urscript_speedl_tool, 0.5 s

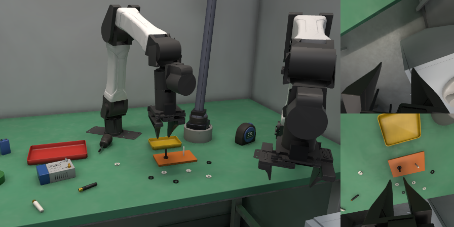R -19 355 874, 3 100 -3, 97 -2 25, 30. L 247 331 584, -1 100 2, 94 2 -33, 75. Camera 443, 0 32 95, 100 -1 0

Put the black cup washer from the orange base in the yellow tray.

speedl(in_tool([0.009, 0.026, 0.042, 0.00, 0.00, -0.08]), a=5) # right
rq_move(153) # right
speedl(in_tool([0.000, 0.000, 0.000, 0.00, 0.00, 0.00]), a=5) # left
rq_move(0) # left
